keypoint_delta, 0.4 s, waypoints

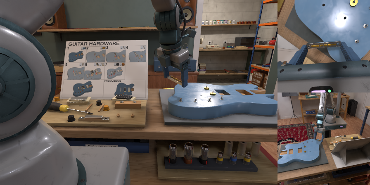R 135 149 611, 21 92 34, 55 18 -81, 86. Camera 1134, -1 31 95, 100 2 0

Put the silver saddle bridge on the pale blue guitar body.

R595496548537523462455505438
